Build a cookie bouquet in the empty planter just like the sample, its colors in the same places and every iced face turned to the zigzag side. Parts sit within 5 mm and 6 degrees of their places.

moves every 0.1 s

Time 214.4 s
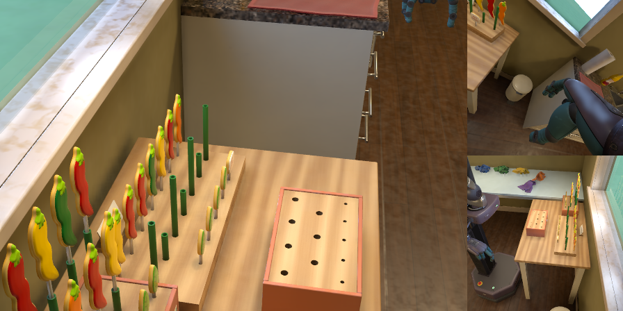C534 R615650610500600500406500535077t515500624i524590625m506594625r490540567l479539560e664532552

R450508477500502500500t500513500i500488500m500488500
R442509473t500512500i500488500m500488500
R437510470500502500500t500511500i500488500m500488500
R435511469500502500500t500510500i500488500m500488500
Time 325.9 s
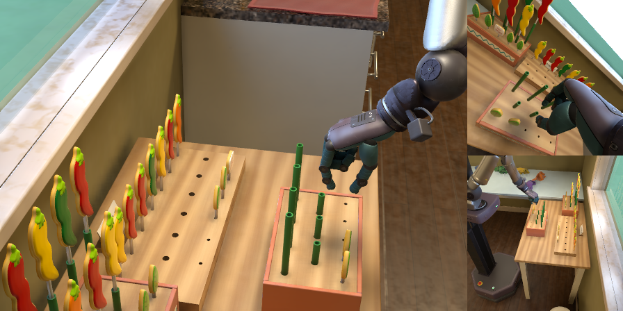C534 R546661466498600501402497520011t515529624i516566625m506543574r490540566l478539559e590540512

R468481550502499499500
R465494554502499499500l501500500
R463502557502500499500
R463505557502500500500
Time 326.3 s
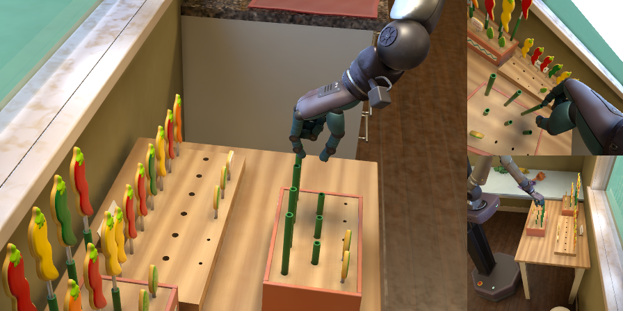C534 R536659481499600503402498519011t515529624i516566625m506543574r490540566l479539559e595536521

R464507558502500500500e495508526
R464507558502500500500e494510526
R464507558502500499500e493511525
R463507558502500499500e493512523
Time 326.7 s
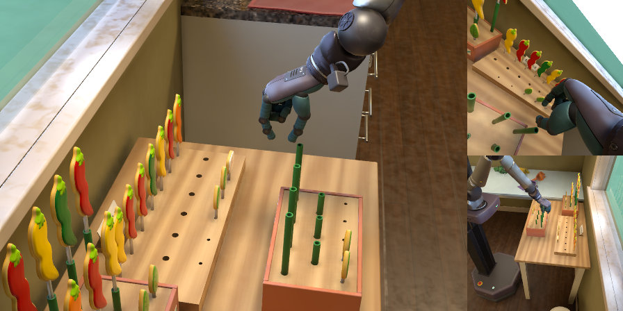C534 R523661502500600505402499519011t515529624i516566625m506543574r490540566l479539559e594539529

R463507557502500500500
R463507557502500500500
R464507558502500500500
R465512556502500500500
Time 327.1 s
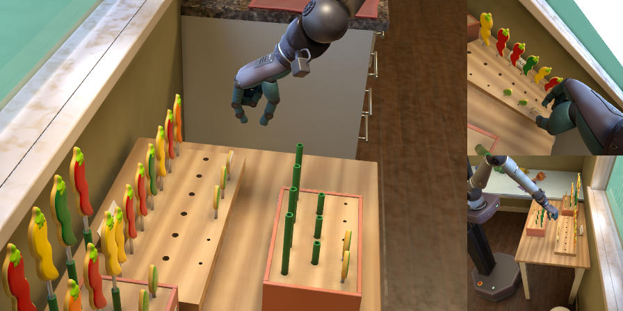C534 R511664520501600507402500519011t515529624i516566625m506543574r490540566l479539559e591543535

R467520553503500500500
R472534544
R479547533502500500500e471542520
R488553520502500500500e472545519
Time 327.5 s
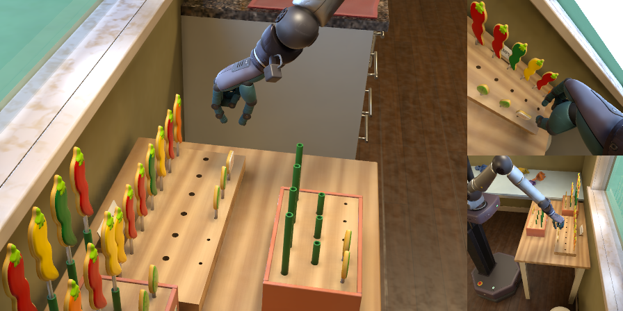C534 R502675534502600510402500519011t515529624i516566625m506543574r490540566l479539559e584553541

R494552510502500500500e475543517
R498543504502500500500e481536512
R500532501
R501520501
